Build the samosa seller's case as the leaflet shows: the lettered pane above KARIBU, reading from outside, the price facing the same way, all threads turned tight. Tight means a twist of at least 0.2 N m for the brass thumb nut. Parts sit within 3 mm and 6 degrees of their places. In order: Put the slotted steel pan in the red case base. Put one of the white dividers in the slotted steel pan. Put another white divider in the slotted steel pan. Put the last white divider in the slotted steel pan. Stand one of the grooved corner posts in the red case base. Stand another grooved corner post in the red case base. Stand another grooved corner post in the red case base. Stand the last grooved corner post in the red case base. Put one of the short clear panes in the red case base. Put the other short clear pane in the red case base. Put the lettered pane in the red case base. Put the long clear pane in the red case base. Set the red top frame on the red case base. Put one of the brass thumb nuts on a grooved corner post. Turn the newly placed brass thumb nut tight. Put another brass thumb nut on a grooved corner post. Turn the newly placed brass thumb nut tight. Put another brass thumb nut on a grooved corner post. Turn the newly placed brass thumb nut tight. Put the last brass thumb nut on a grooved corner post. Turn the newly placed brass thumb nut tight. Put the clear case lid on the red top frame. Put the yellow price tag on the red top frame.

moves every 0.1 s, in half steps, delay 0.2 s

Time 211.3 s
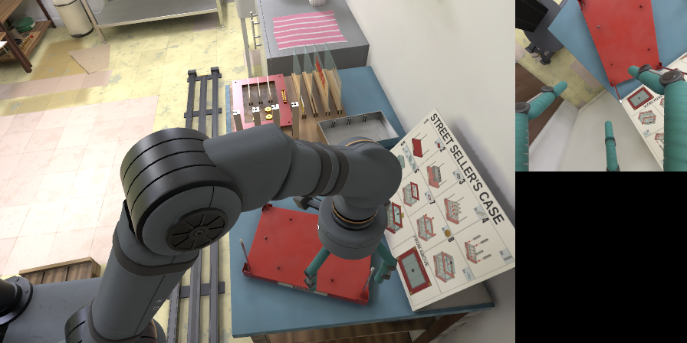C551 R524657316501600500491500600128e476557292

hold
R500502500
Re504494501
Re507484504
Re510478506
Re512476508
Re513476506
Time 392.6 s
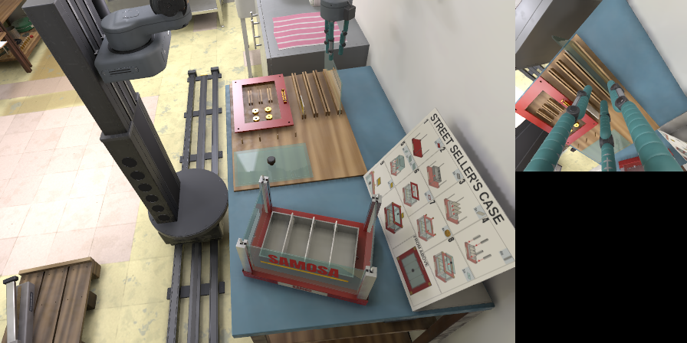C551 R550669521503600500600497508038e490584515

hold
hold
hold
hold
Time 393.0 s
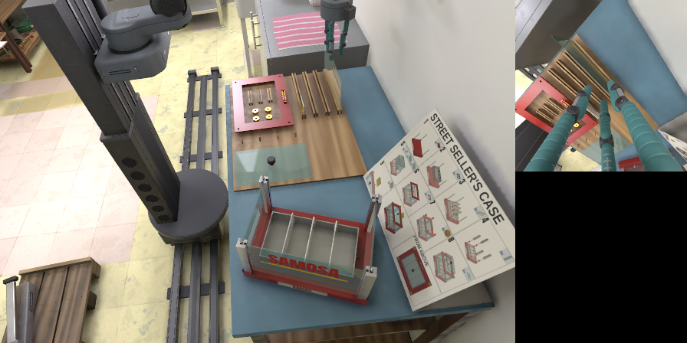C551 R550669521503600500600497508038e490584514

hold
hold
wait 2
R499520504
R499538507
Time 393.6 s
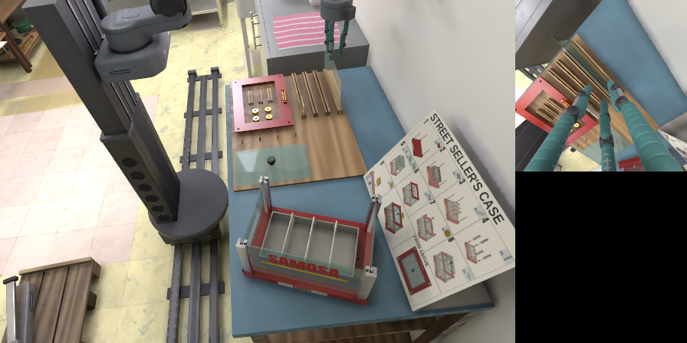C551 R550669521503600500600497508038e490584514

R499544507499500502500
R503540503
R504536501
R506530500
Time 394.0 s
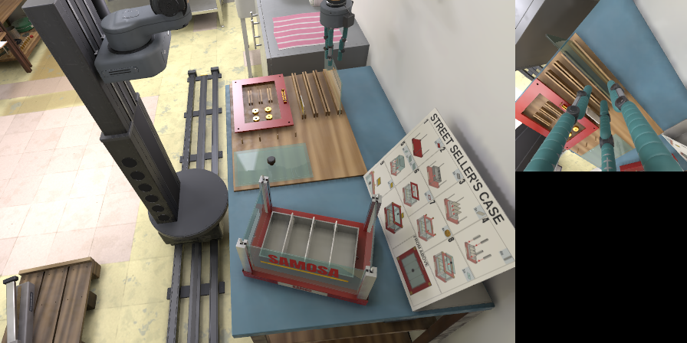C551 R550678522502600500600498508038e492590515

R504518501
hold
hold
R500500500500500500462
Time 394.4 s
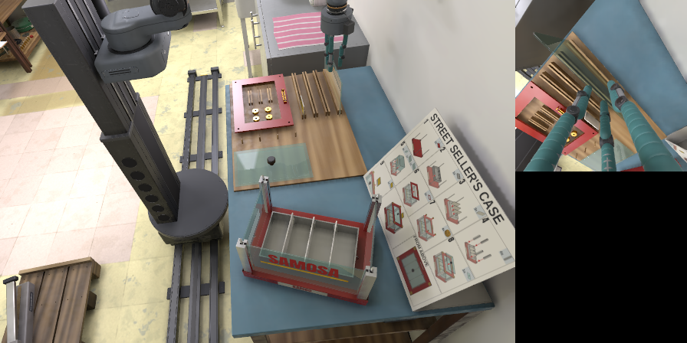C551 R551682522502600500600498508038e492594515

hold
hold
hold
hold
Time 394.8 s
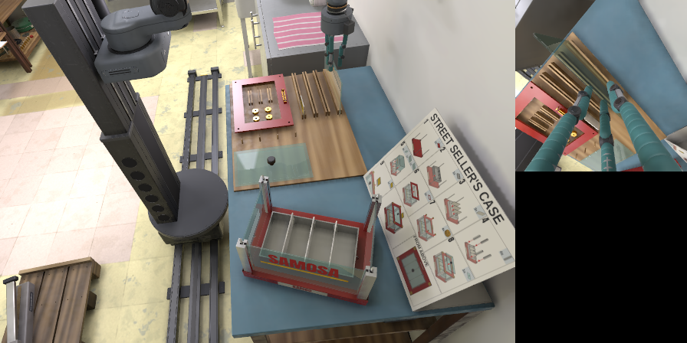C551 R551682522502600500600498508031e492594515

hold
hold
hold
hold
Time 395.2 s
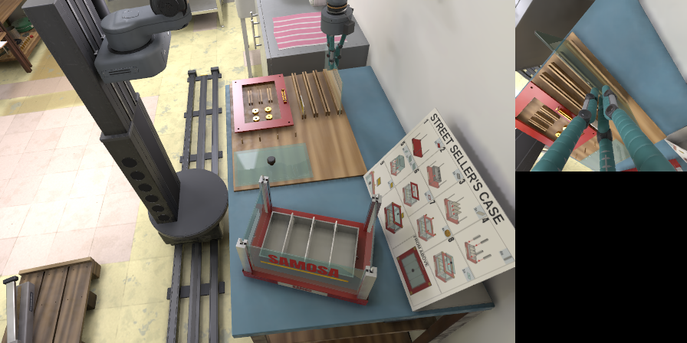C551 R551682522502600500600498508010e492594515

hold
hold
R501500498
R503500500
hold
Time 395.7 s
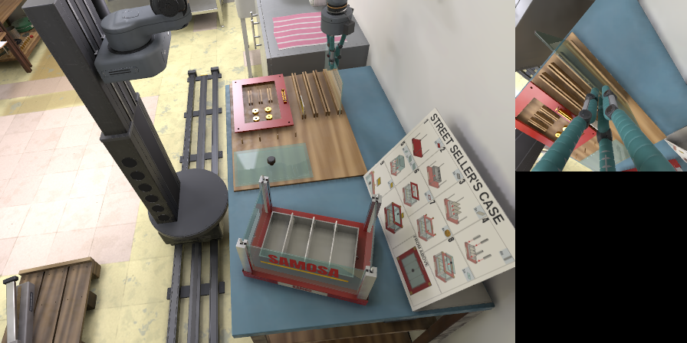C551 R551682522502600500600498508009e492594515

hold
hold
hold
R503500500
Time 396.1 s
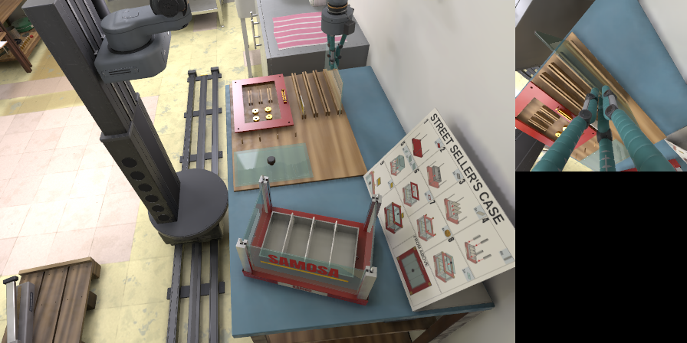C551 R551682522502600500600498508009e493596515

R504500498
hold
hold
hold
R503476500
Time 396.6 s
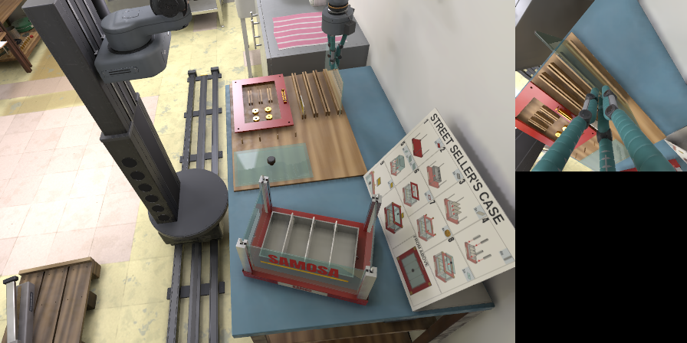C551 R551682522501600500600499508009e493597515

R501452498
R495444493501494498500
R487448481501488498500
R470448461500476500500
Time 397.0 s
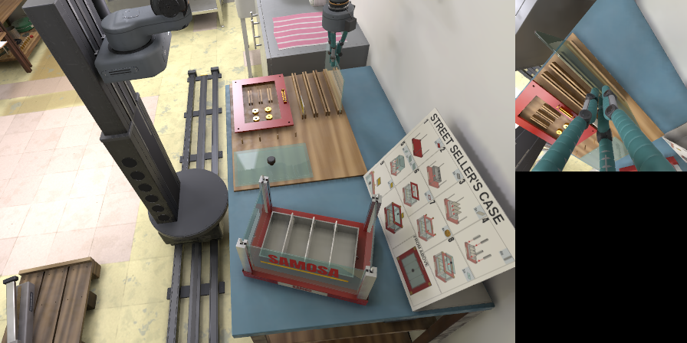C551 R551676521501600500600499509009e492590514

R456446444499464502500
R446440433499456502500
R442438427499452502500
R440438425499450504500
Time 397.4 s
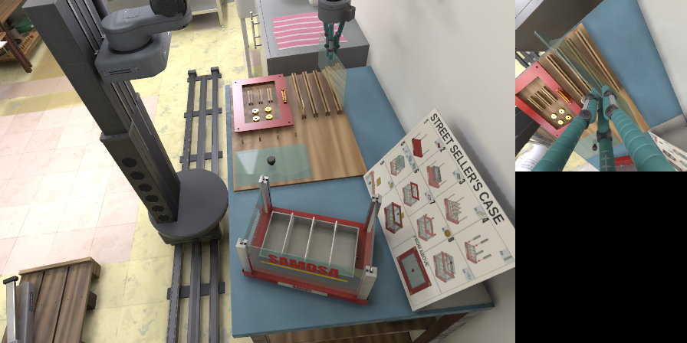C551 R545665512503600500595497530009e485570508

R441438424499450504500
R443438425499452504500
R442438427497452503500
R442436427499450502500
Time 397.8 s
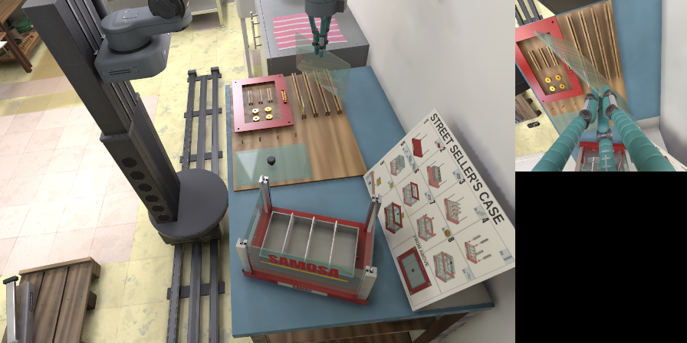C551 R534653498502600500581498559009e477558501

R444436426500450503500
R444438426499452504500
R448442429499454504500
R457454445500464503500
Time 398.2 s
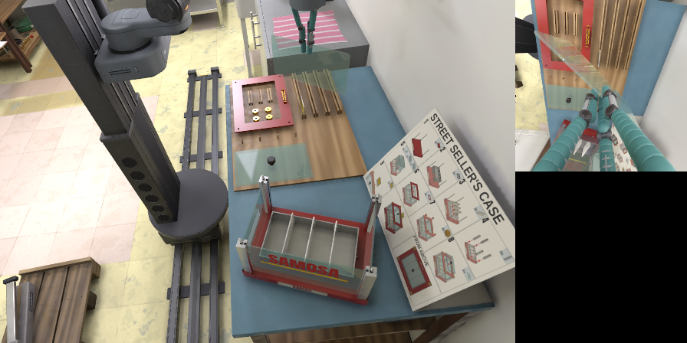C551 R522639483502600500554499584009e465546491

R470468461499474502500
R484484481499486502500
hold
hold
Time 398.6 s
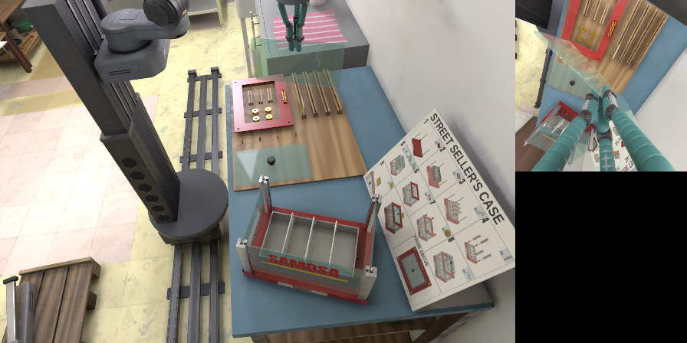C551 R512629470501600499528500596009e456540484

hold
B500499500
B500495500
B500486500
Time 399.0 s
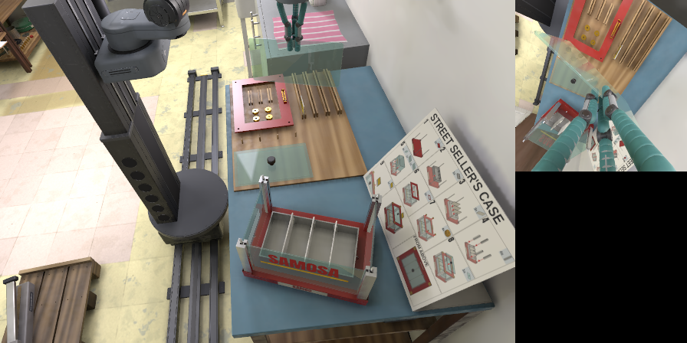C551 R512629470501600499527501596009e456541484

B500475500
B500465500
B500457500
B500449500
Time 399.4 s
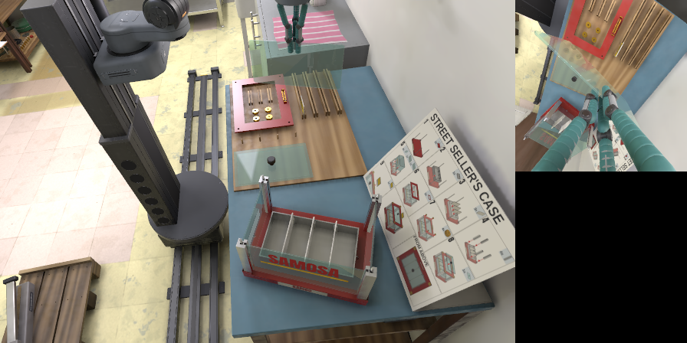C551 R512629463501600499527501596009e457541475

B499443501
B499437501
B500434500
B500432500
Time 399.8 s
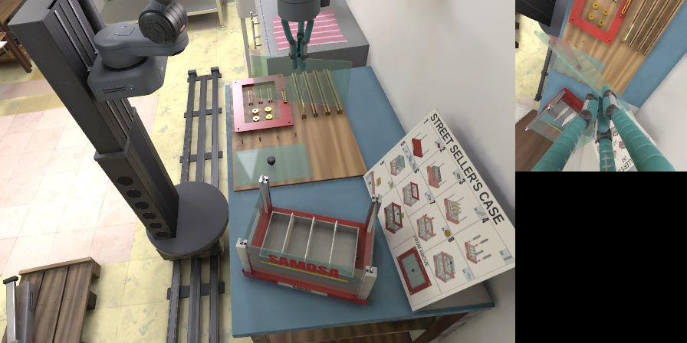C551 R514629440501600499527501596009e459541451

B500432500
B500432501
B499434501
B499439500
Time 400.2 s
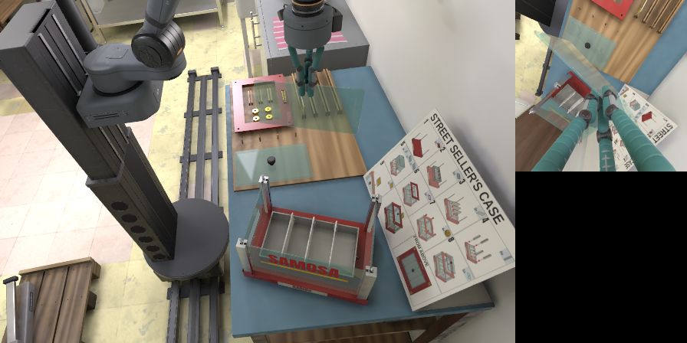C551 R517629414501600499527500596009e461541429

B500444500
R500498503 B500451500
B499459500
B500468500
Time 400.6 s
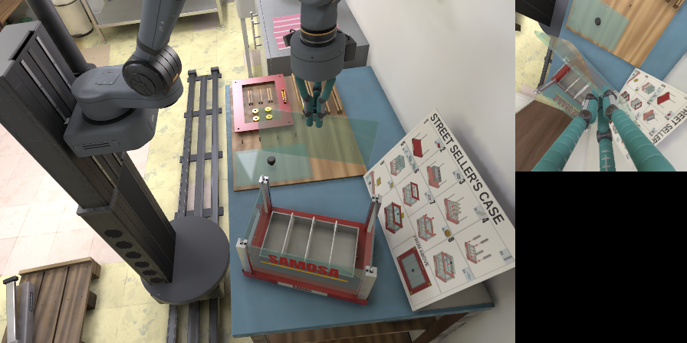C551 R519629388501600500527500596009e463541402

B500478500
B499488500
hold
hold
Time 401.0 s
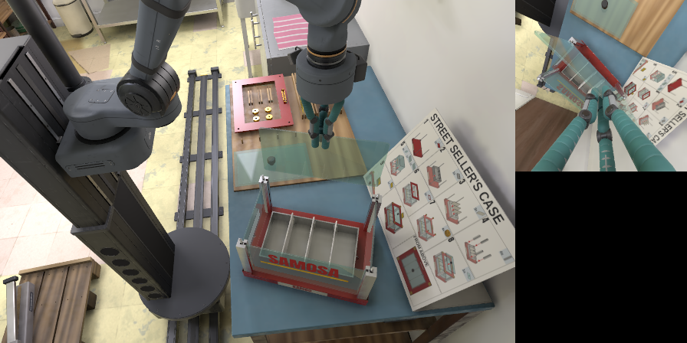C551 R520629372501600500527500596009e464541387

hold
hold
hold
hold
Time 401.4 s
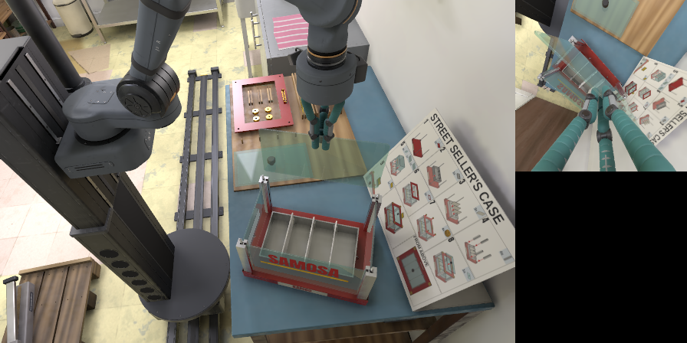C551 R520629373501600499527501596009e464541387

hold
hold
R499514502
R500530503
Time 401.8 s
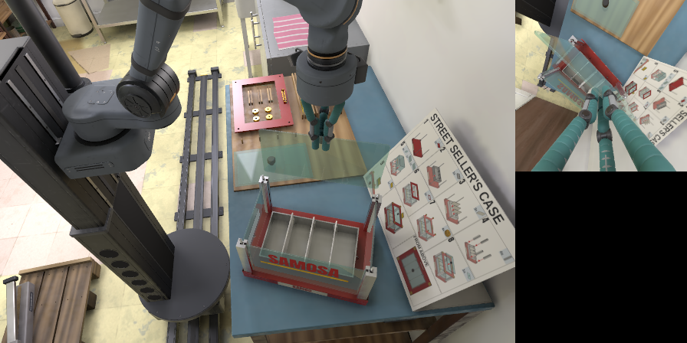C551 R520629372501600499527500596009e464541387

R502536501
R502530501
R499516502
hold
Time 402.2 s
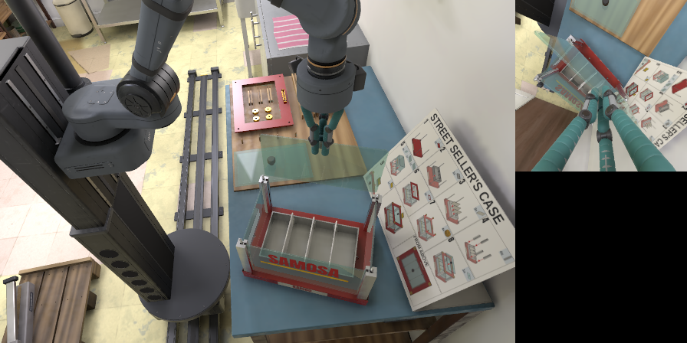C551 R520635373501600499527501596009e466542387

hold
R500498500
hold
hold
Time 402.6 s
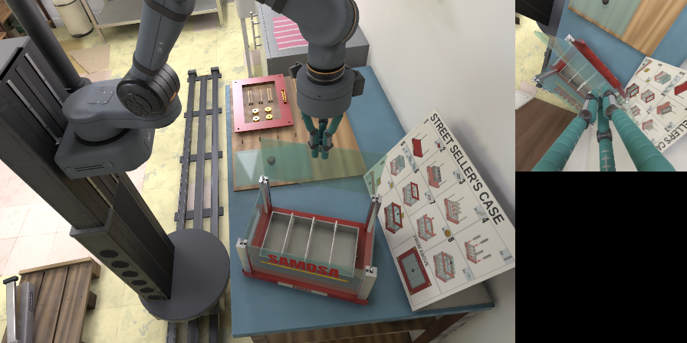C551 R520636373501600499527501596009e466542387

hold
hold
hold
R499498502
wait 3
R496506499500500497500
R494512500501502496500
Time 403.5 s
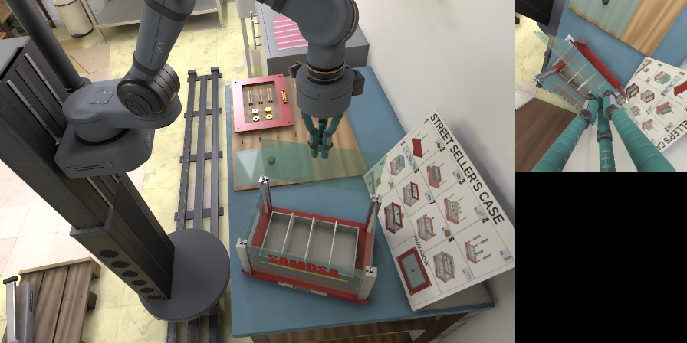C551 R520636373501600499527501596009e466542387

R493514502501502496500
R497512500
R500510500
R500510500
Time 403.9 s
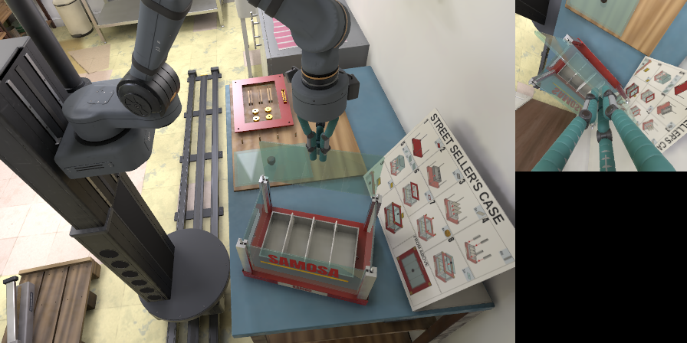C551 R519639373504600500528499596009e465541387

hold
R497504500500500503500
R500506500502500504500
R503510500502500504500
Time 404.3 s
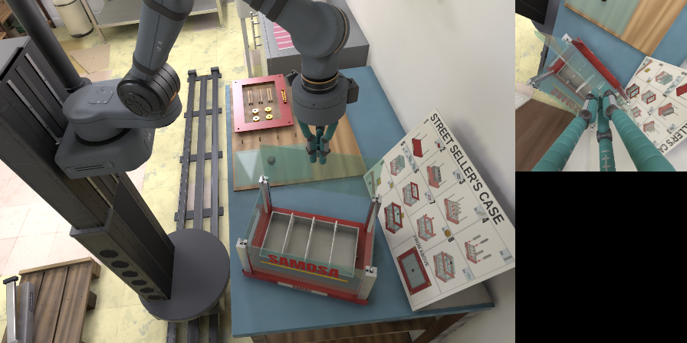C551 R519641373503600500528500596009e465541387

R503506500502500504500
hold
hold
hold
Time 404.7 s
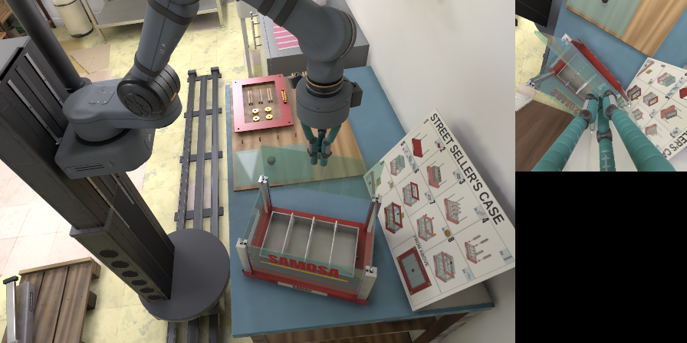C551 R520643373501600501528499596009e468543386

hold
hold
R500526500
R498554499
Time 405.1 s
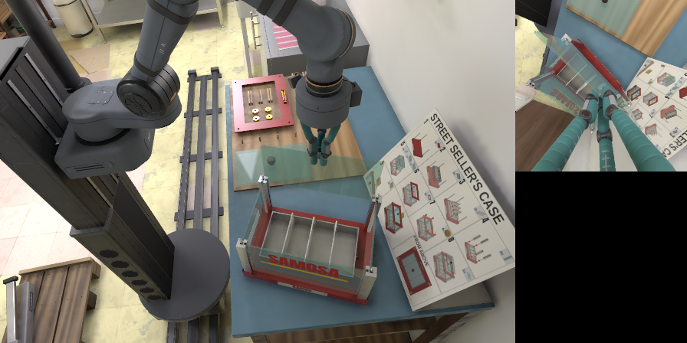C551 R520642373501600500528499596009e468543386

R500572500
R500578500
R500580500
R500578497
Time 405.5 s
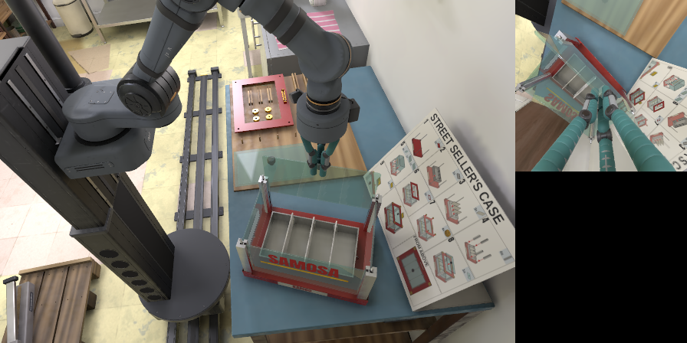C551 R520657373500600501528499596009e474548385

R500570497
R500562500
R500548500
R500532500
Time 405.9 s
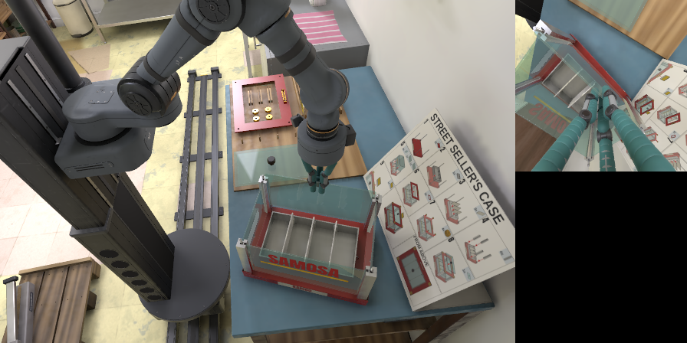C551 R520671373500600501528499596009e480553383

R500514500
R500502500
hold
hold
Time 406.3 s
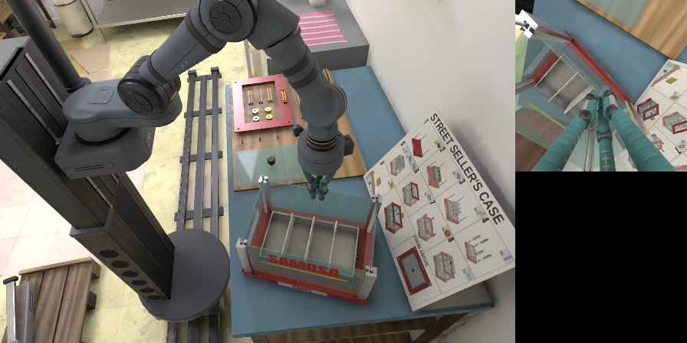C551 R520677373501600501528499596009e484558382

hold
R500500500500500500519
hold
hold
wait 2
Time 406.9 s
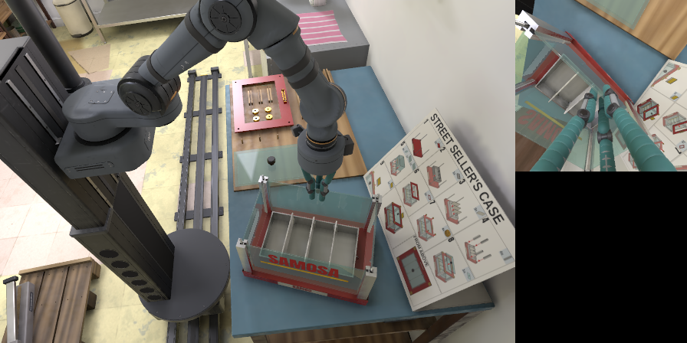C551 R520677373501600501528499596017e484558382

hold
hold
hold
R500474500
